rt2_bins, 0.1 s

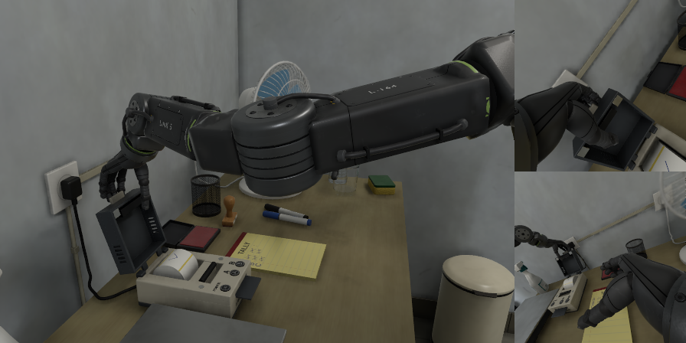R 507 196 187, -47 80 -37, 87 50 0, 81, tips 13 -10 103, 18 89 104, 4 89 105, -11 90 102, -23 88 86. L 549 590 187, 0 0 -100, -90 -43 0, 61, tips 13 -4 105, 17 -78 105, 3 -77 105, -11 -77 102, -23 -77 91. Camera -220 739 508, 83 -45 -34, -48 -88 0

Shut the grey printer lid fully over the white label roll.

0 128 128 128 128 128 128 0 128 128 128 128 128 128 128 128 128 128 128 128 128 128 128 122 123 131 128 128 128 96 127 138 128 129 122 127 128 129 128 128 128 128 128 128 128
